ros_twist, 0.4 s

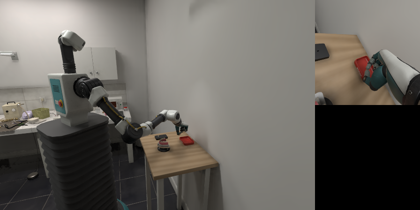R 505 -483 936, 8 -2 -100, 99 -6 8, 0, tips 17 36 106, 19 52 108, 7 45 63, -10 43 56, -22 42 51. Base. Camera -430 -959 1441, 78 58 -25, 59 -81 -2

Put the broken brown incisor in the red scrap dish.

twist: {linear: {x: 0.121, y: -0.057, z: -0.054}, angular: {x: 0.05, y: -0.28, z: 0.25}}
gripper: {position: 0.000}
thumb: {thumb_x: 0.000, thumb_y: 0.000, thumb_z: 0.000}
index: {index_x: 0.000, index_y: 0.000, index_z: 0.000}
middle: {middle_x: 0.000, middle_y: 0.000, middle_z: 0.000}
ring: {ring_x: 0.000, ring_y: 0.000, ring_z: 0.000}
little: {little_x: 0.000, little_y: 0.000, little_z: 0.000}
cmd_vel: {linear: {x: 0.000, y: 0.000}, angular: {z: 0.000}}
